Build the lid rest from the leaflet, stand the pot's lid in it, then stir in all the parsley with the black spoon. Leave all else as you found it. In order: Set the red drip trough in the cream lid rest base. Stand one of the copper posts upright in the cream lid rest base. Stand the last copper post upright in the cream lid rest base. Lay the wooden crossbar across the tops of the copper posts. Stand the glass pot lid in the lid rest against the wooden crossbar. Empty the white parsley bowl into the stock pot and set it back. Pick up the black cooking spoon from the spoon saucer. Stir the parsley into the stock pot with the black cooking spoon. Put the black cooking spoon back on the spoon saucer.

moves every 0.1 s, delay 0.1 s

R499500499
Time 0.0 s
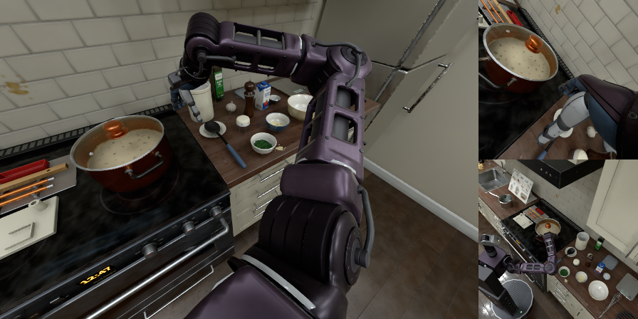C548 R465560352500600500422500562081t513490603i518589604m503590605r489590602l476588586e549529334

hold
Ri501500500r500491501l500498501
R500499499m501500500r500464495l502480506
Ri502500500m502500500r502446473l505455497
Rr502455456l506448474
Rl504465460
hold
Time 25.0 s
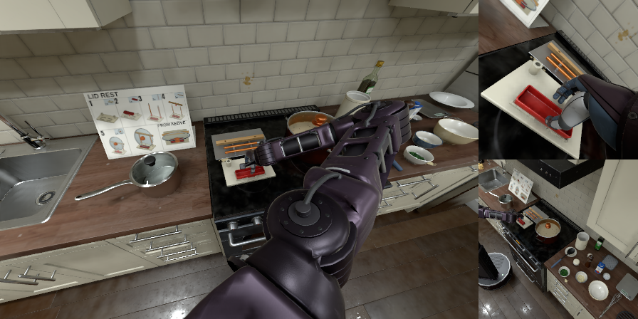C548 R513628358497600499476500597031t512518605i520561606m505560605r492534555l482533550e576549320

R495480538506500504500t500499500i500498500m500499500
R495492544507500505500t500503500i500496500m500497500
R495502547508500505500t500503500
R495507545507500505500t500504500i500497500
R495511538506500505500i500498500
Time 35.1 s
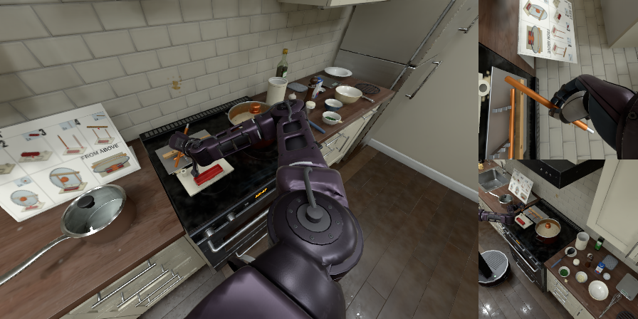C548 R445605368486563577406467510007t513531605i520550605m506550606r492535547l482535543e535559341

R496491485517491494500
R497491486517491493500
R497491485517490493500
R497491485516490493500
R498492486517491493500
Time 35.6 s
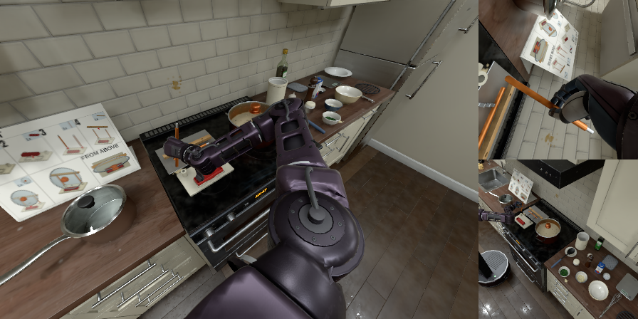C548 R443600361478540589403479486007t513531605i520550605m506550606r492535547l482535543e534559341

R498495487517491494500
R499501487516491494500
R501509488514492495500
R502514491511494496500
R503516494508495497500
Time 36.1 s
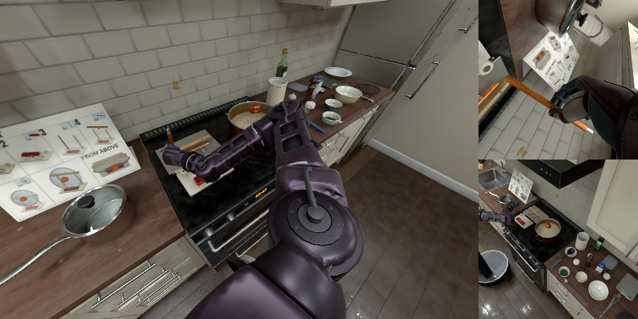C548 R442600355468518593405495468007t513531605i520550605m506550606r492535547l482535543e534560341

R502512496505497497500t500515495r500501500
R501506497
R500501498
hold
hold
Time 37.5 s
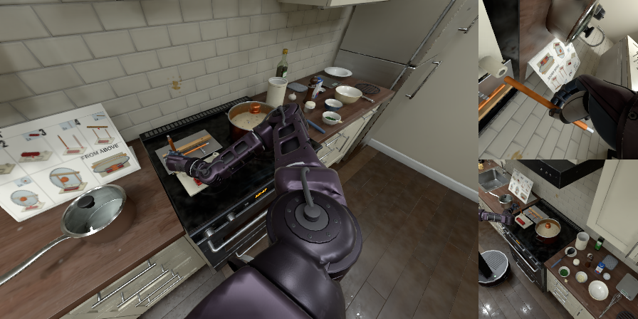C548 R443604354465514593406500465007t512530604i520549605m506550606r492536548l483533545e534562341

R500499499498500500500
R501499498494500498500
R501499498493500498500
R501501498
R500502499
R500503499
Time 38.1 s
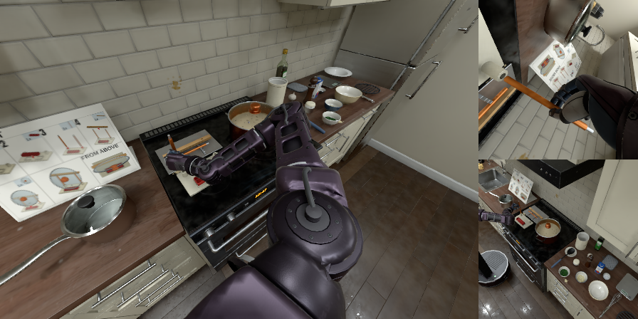C548 R443605354465521591406499465007t512530604i520549605m506550606r492536548l483532545e535561341

R499502499
R500502499
R500503499e498497501
R500504499e498498501
R499504498
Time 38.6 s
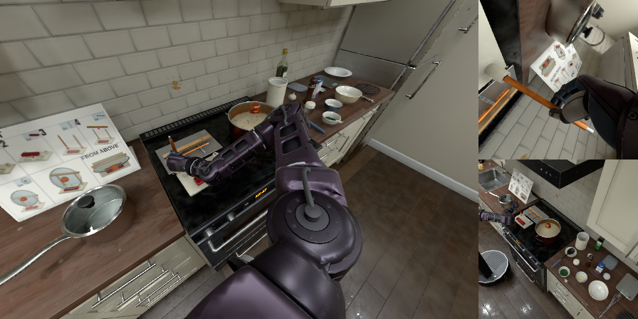C548 R443606354465521591406499465007t512530604i520549605m506550606r492536548l483532545e535562341

R500505498
R500505499
R500505499
R499505499
R499506499
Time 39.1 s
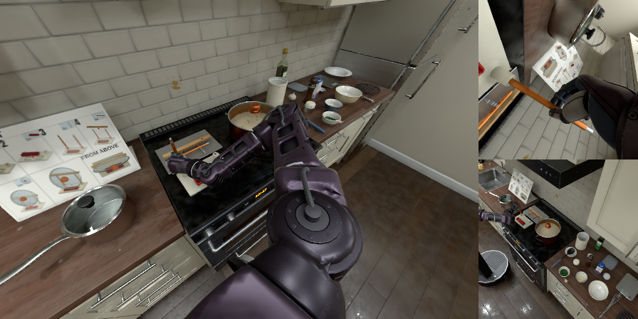C548 R443609354465521591407499465007t512530604i520549605m506550606r492536548l483532545e534562341

R500506499
R500506499
R500505498
R500505498
R500505499
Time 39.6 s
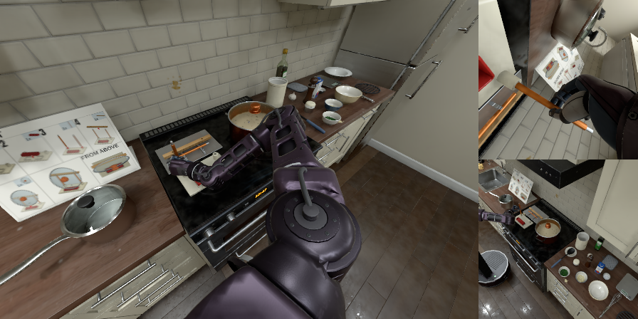C548 R443612354465521591406499465007t512530604i520549605m506550606r492536548l483532545e532564341

R500504499
R499503499
hold
R500499499
R500499499
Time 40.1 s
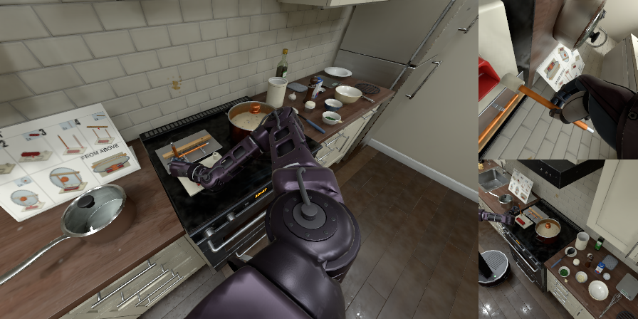C548 R443614354465520591406499465007t512530604i520549605m506550606r492536548l483532545e532565341

hold
hold
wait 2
Rt501513495i499494498m499492496l500499501
Rt500505498i500498499m500497498
Rt500499500i500501500m500501500l500501500
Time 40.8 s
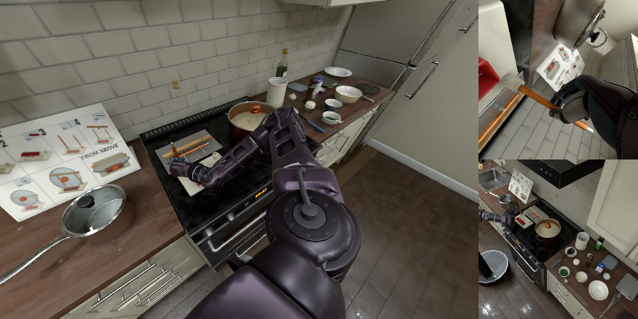C548 R443614354465521591406499465007t512530604i520549605m506550606r492536548l483532545e532565341

Rt500497500i500503500m500503500l500501500
Rt500496500i500505500m500505500
Rt500490500i500511500m500510500r500500501l500500501
Rt501492500i500507500m500507500r500497503
Rr500498505l500501503
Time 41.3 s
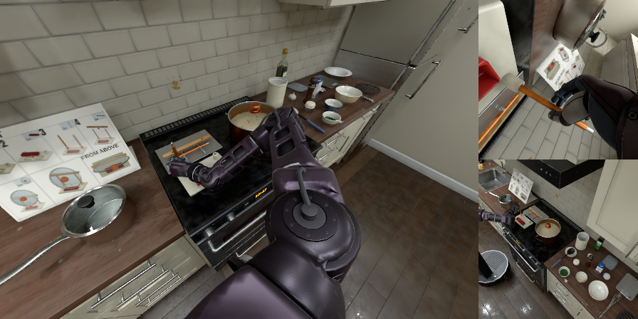C548 R443614354465521591406499465021t512523605i520557605m506557606r492536548l482533545e532565341

Rr500499503l500500503
Rr500500502
Rr500499502l501499502
Rr500500502l500500501
Rr500500502l500500501
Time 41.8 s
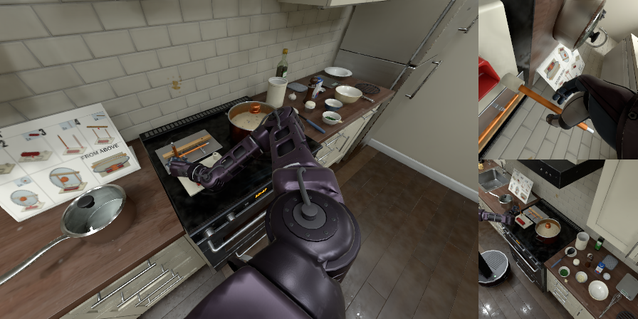C548 R443614354465521591406499465027t512519604i520559605m506559606r492533553l482532549e532565341

hold
Rr500500502l500500501
hold
hold
R505497487t500501500m499499499
R511495477t501506499i500498500m499496499r500500499l501500499
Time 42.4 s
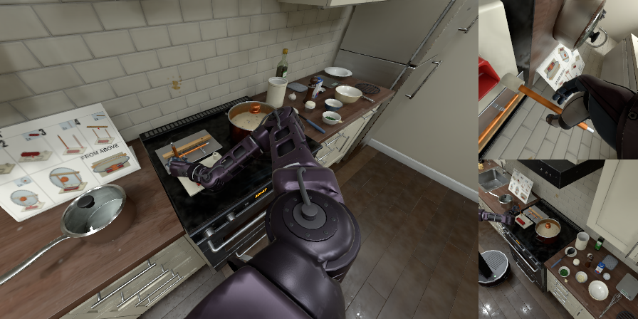C548 R443614354465521591406499465027t512519604i520559605m506559606r492533555l482532550e532565341

R524497479495503501500t500504500i500496500m500496500r500501500l501500500
R534501492490506504500t500504499i500498500m500498500
R534505508486509506500t500501500i500498500m500499500r500500501
R527508519485509506500t500504499i500498499m500498499r500500499
R515507521484510506500t500498500i500501500m500501500r500499500
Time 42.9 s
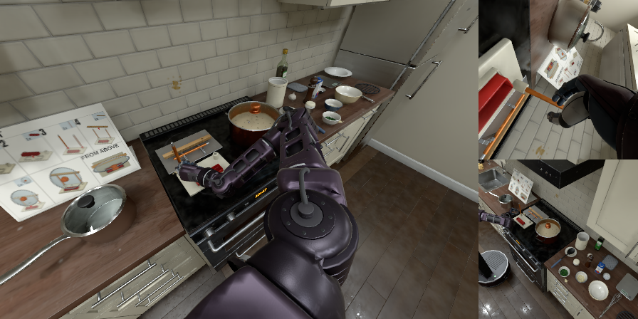C548 R455614349470530591405491472019t513524604i520556605m505556605r492534555l482532550e542565339

R507504517484510506500t500503500i500498500m500498500r500500499
R501501514484510506500t501508498i499496499m500496499r500500498l500500498
R500500514485510506500t501513497i499493499m500493498
R500501513485510506500t500497501i500501501m500501501r500500501l500500501e500495501
R500501513484510507500t499492502l500500501e500494501
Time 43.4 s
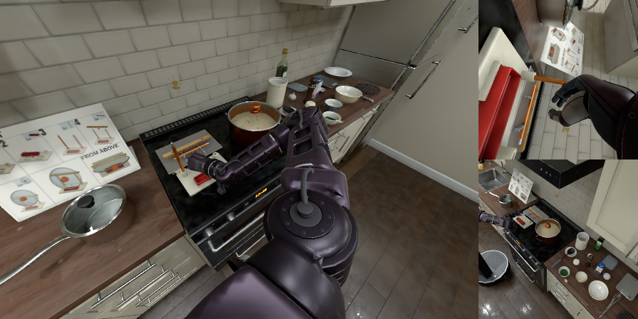C548 R460617359482554582403474495005t514533602i519551604m505551604r492534553l482533548e546562338

R500501513484509506500i501504501
R500501513484509506500m500502500
R500500514485510506500
R500501514485510506500
R498502515485510506500
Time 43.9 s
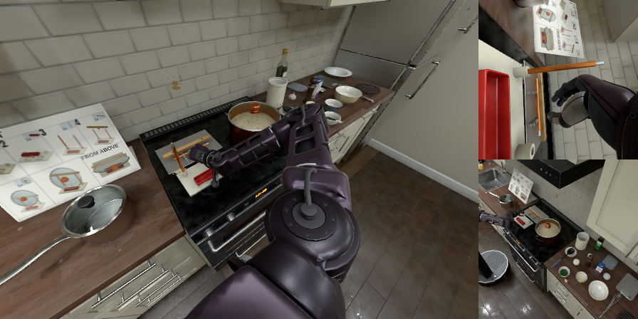C548 R461618365487571569407466517019t513524604i520555605m505555605r492534555l482533550e546561338

R496503516484509506500
R491503519484510507500
R488504520485510506500
R486505521485509506500
R486506521484509506500
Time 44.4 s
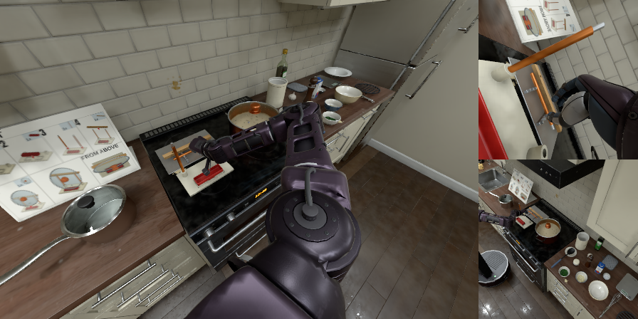C548 R457621374488587547418465545019t513523604i520555605m505555605r492534555l482533550e541560339

R486506521484510506500e480497505
R486506521485510506500
R486505521485510506500
R487506520485509506500
R488504519487508506500
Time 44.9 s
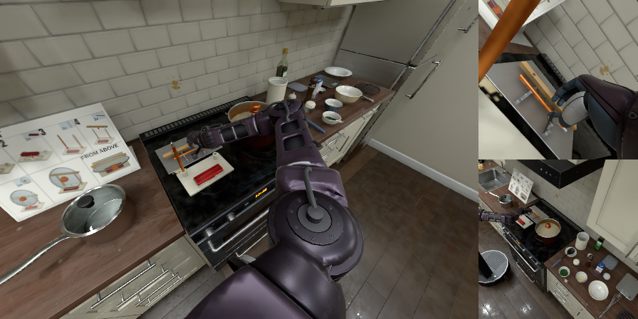C548 R450624385484596523431472567019t513523604i520555605m505555605r492534555l482533550e531560342

R490504515489507505500
R492503512491506504500
R494502508494504503500
R497500504497502501500
hold
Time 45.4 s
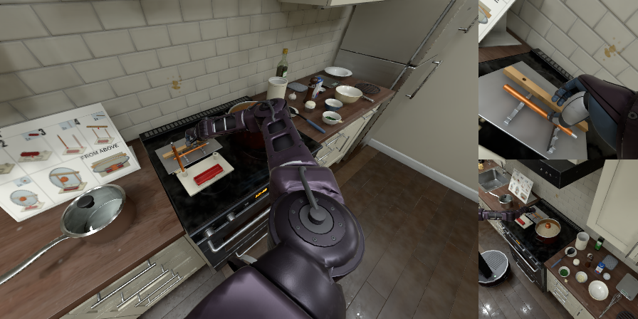C548 R446627391478597509440479577019t513523604i520555605m505555605r492534555l482533550e524559342

hold
hold
hold
R499508499500501501500
R499516499
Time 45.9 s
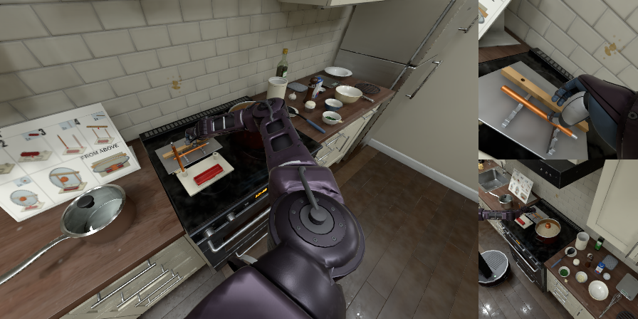C548 R446627392478597509440480577019t513523604i520555605m505555605r492534555l482533550e523559342

R499520499
R500518500
R500514499
R500509499
R500503499
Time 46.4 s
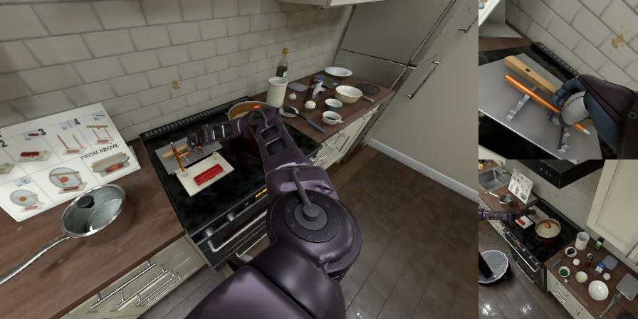C548 R445636392478597509441479578019t513523604i520555605m505555605r492534555l482533550e521565341

hold
hold
Rt500505500i500495500m500496500
hold
Ri500495500m500495500
Rt500504500i500494500m500495500
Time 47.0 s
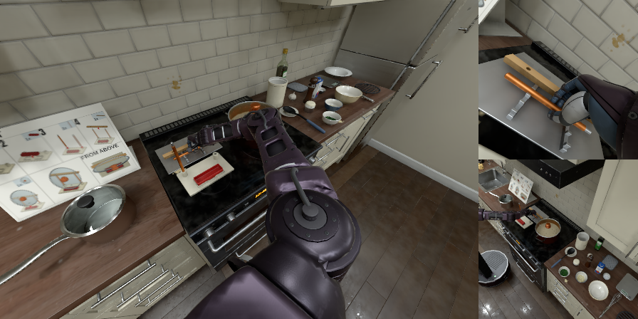C548 R445636392478597509441479578011t513527604i520551606m505551605r492534555l482533550e520566341

Rt500504500i500494500m500495500
Rt500499500i500499500m500497500
Rt500506498i499497498m500498499
Rt501512496i498494497m500496497r500500498l500501498
Rt502517494i498492497m499494497l501500498
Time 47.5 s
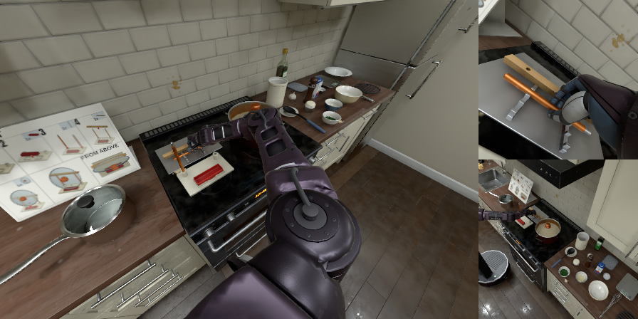C548 R445636392478597509441479578009t513528605i520549606m505549606r492534555l482533550e520566341

Rt502515495m499494497r500500497
R500494498501500500500t502515495l501500498
R500485498502499500500i499492497r500500498
R500473498504498499500r500500498l500500498
R502462498506497498500e512476503
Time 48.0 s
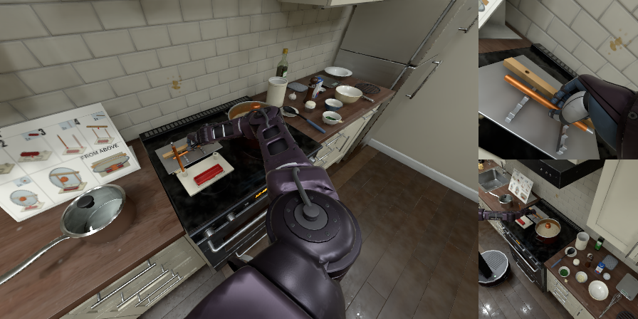C548 R445631392478597511440478577007t513529604i520548605m505549605r492534552l483533546e523563341

R504459496509495496500i498492497r500500498l500500498e516476502
R507466494513493495500
R510477492516491493500r500500498l500501498
R512484492517490493500
R512488492517490493500
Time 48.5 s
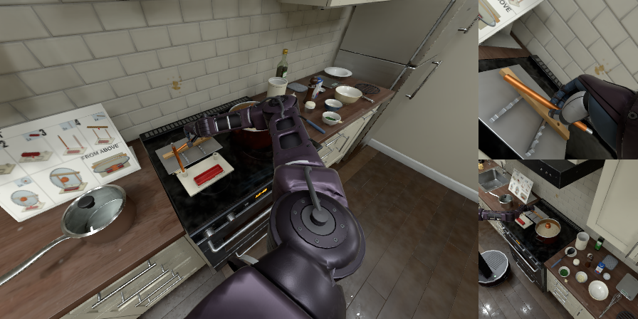C548 R449617391485594531428468562007t513529604i520548605m505549605r492533549l482534544e532557342

R512490492517491494500t501515495r499501499l500501499
R511490492517491494500
R511490492517491493500
R512490492516490493500
R512490493517490493500r500501499
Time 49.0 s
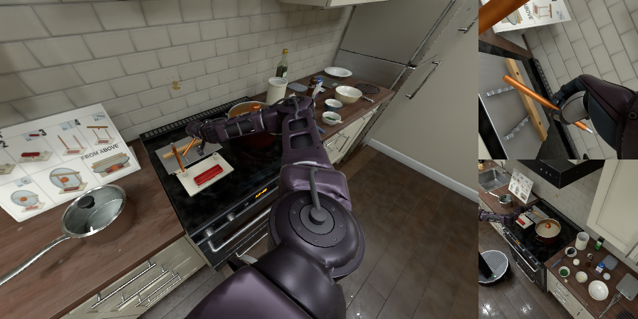C548 R455611388488583555416462539007t512529604i520548605m505549605r491534548l482535543e540557340

R512491493517491493500
R512491493517491493500
R512490493517491494500
R512490493517490494500
R512491492517491493500
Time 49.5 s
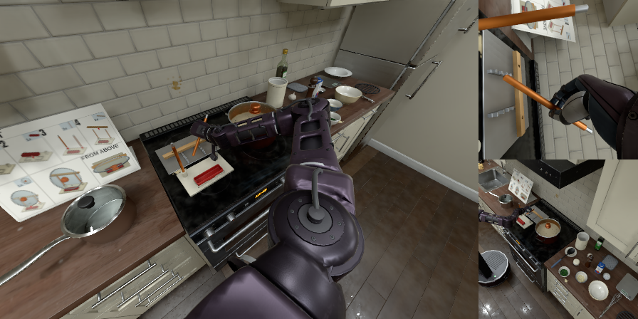C548 R461606386486564575407465513007t512529604i520548605m505549605r491535547l482535543e549557337

R513491493517491493500
R512491493517491493500
R512490494517490493500
R512490493517490493500
R513491494516491494500
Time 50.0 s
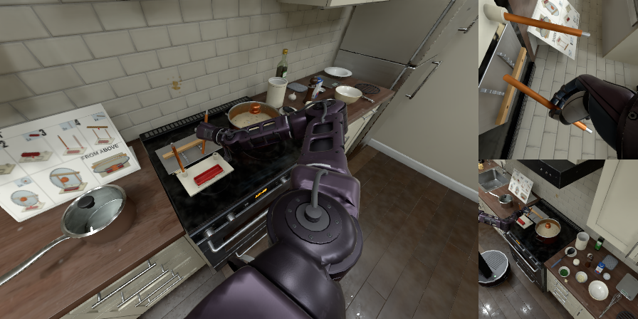C548 R467601383480544587403476490007t512529604i520548605m505549605r491535547l482535543e556556334

R512493494516491493500
R512495494517491493500
R511501493516491494500
R510508493514492495500
R506513494511494496500
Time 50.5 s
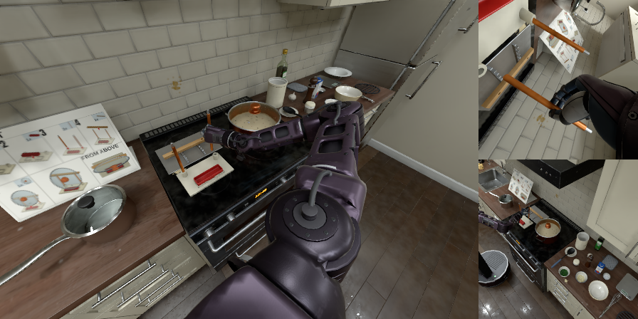C548 R473599380470522593405492471007t512529604i520548605m505549605r491535547l482535543e563555331

R504516495509495496500
R502513496
R500506497502499499500
hold
hold
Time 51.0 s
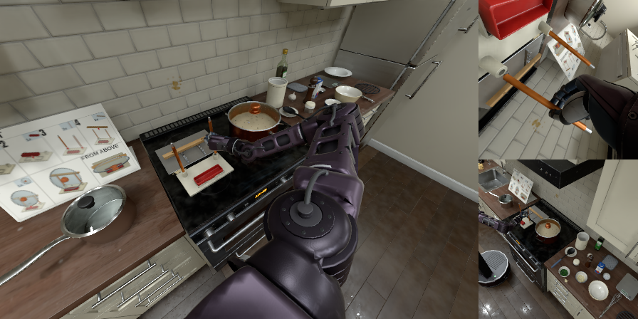C548 R474604379465513593406500465007t512529604i520548605m505549605r491535547l482535543e562556331

hold
Rt502515495r500501499l501499501
hold
hold
Rl501499502
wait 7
R499500499
hold
hold
hold
R499500499
R499501499500500501500
R499502499
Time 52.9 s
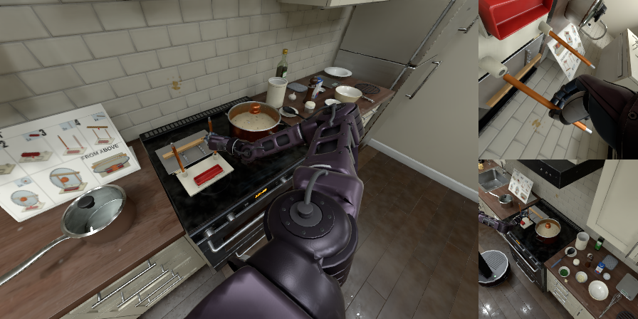C548 R474605379465513593406500465007t512529604i520548605m505549605r492536547l483533545e562557331

R499502499500500501500
R499502499
R499502498
R499502498
R499502499
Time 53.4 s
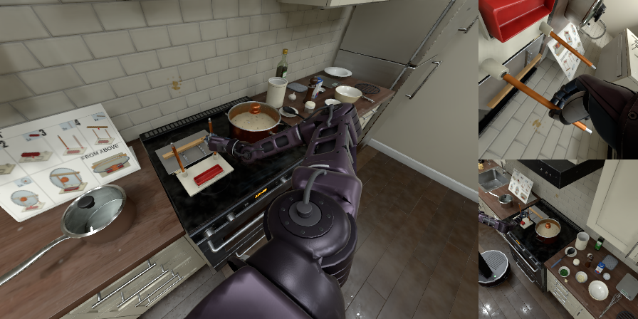C548 R474606379465513593406498465007t512529604i520548605m505549605r492536547l483533545e561557331

R499503499
R500503499
R500504499
R500505499
R499506499
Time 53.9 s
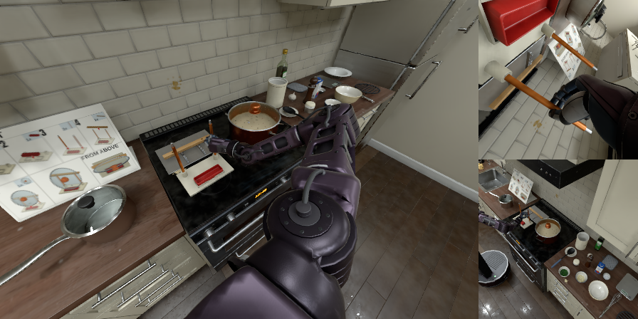C548 R474608379465513593406498465007t512529604i520548605m505549605r492536547l483533545e560558332

R499505499
R499505499
R499505499
R499506499
R500506499
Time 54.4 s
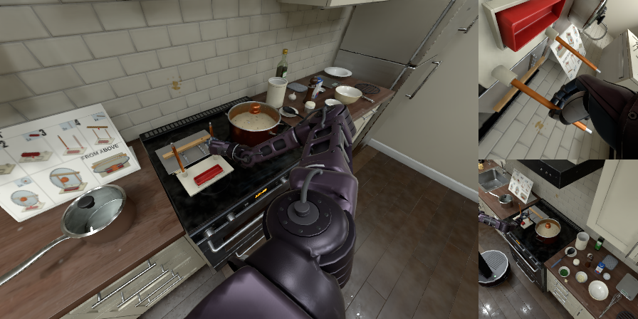C548 R474611379465513593406498465007t512529604i520548605m505549605r492536547l483533545e558559333

R500506499
R500505499
R499505499
R499504499
R499503499
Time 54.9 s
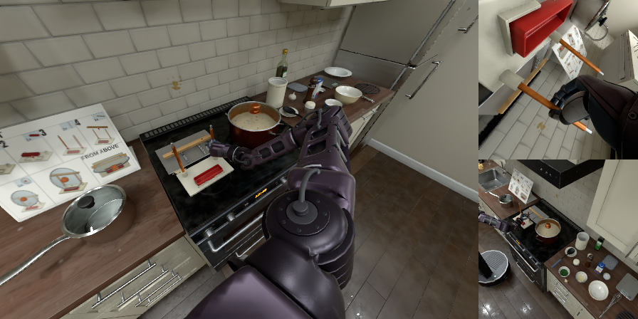C548 R474614379465513593406498465007t512529604i520548605m505549605r492536547l483533545e557560333

hold
R499499499
R500499499
hold
hold
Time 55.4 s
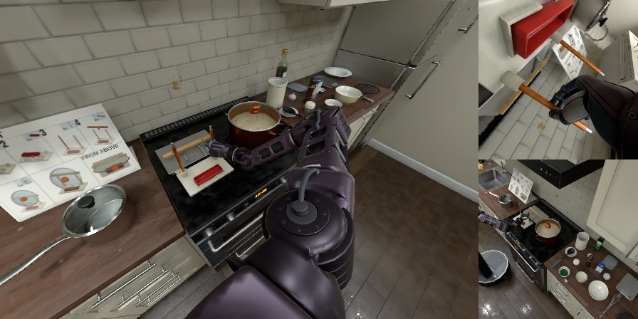C548 R474614379465513593406498465007t512529604i520548605m505549605r492536547l483533545e557560333

R499500499
hold
Rt502514496i499493498m500495498l500499501
Rt501506498i499497499m500498499
Rt500499500i500501500m500501500l500501500
Rt500497500i500503500m500502500l500501499
Rt500496500i500505500m500504500
Rt501491500i500510500m500510500r500500501l500500501
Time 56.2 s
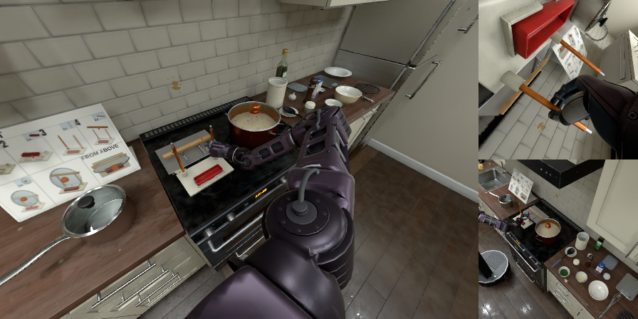C548 R474614379465513593406498465011t512527605i520551606m505551605r492536547l482533545e557560333

Rt501493500i500508500m500508500r500498505
Rr500499504l500501503
Rr500498506l500500503
hold
Rr500499504
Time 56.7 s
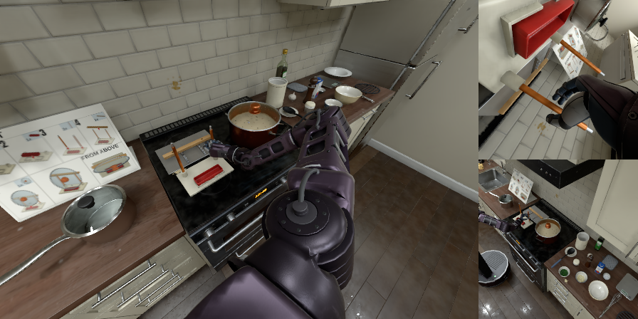C548 R474614379465513593406498465027t513520605i520559606m505559605r492534552l482533548e557560333

Rr500500502l500500501
hold
Rr500500501l501500501
hold
hold
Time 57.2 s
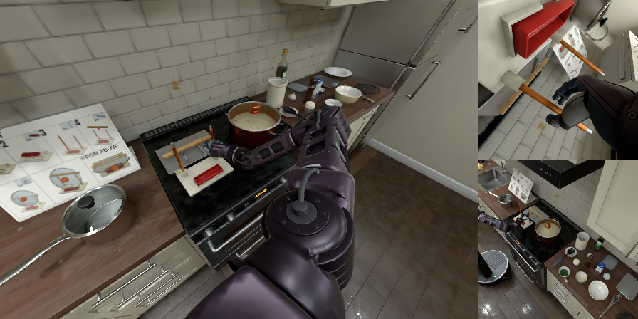C548 R474614379465513593406498465027t513519605i520559606m505559605r492534555l482533549e557560333

hold
hold
R505498486t500498500i500502500m500503500
R509496474499500500500
R507493467495504502500
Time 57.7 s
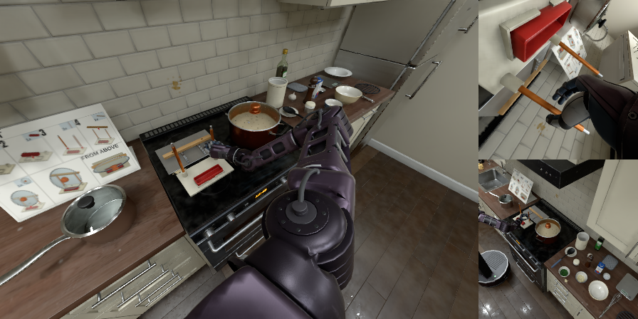C548 R476614374465514593406498465030t512518605i520561606m505561605r492533556l482533550e560559332

R501491469491507503500
R493492478487510504500
R487494490485511504500
R483495497485512505500
R483494499485512505500
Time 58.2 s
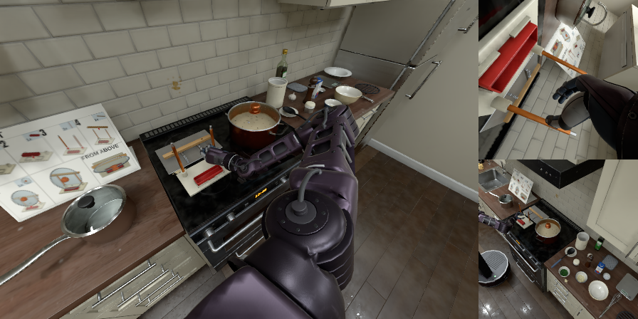C548 R473611366479531593403486483032t512517605i520561606m505562605r492533556l482533550e559559333

R483494497484512505500
R484494497485512505500
R484494498485512505500
R484494500484512505500
R484492504484512505500
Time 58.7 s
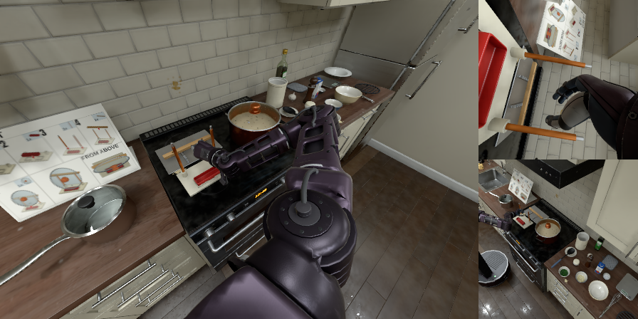C548 R466609365494555584403475509032t512517605i520561606m505562605r492533556l482533550e551560336

R484490508485512504500
R484489513485512504500
R485487515485511505500e483491506
R485486517485512505500e484489506
R485486518485512505500e484493505
